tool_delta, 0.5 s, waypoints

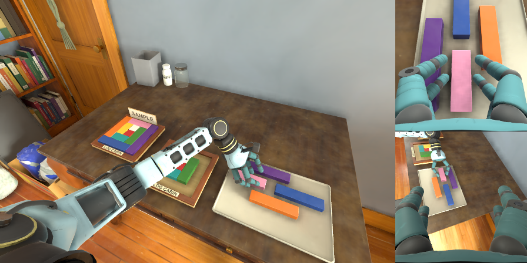R 465 238 225, -51 60 61, 68 -14 72, 112, tips 19 -66 131, 19 66 131, -19 66 131, -19 -66 131. L 187 545 372, 62 73 -29, -43 0 -90, 41, tips 19 29 131, 19 -29 131, -19 -29 131, -19 29 131. Base. Camera 582, 0 67 74, 100 0 0

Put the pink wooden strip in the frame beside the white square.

R500500500 L500500500500500499491t500496500i500504500m500505500r500495500 B500500500
